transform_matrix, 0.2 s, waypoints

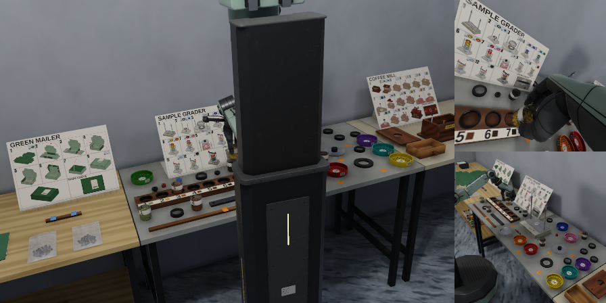R 468 -9 198, 3 -2 -100, 91 -40 4, 40, tips 20 22 149, 31 80 150, 8 82 150, -14 51 68. Base. Camera -1153 386 957, 88 -20 -42, -25 -97 -6
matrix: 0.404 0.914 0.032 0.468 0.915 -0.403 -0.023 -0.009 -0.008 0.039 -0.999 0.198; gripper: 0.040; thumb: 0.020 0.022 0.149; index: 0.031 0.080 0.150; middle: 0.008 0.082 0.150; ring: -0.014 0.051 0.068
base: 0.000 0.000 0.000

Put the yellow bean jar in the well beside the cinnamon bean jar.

matrix: 0.372 0.928 0.025 0.468 0.928 -0.371 -0.013 0.045 -0.003 0.028 -1.000 0.194; gripper: 0.025; thumb: 0.021 0.040 0.146; index: 0.030 0.071 0.148; middle: 0.008 0.074 0.148
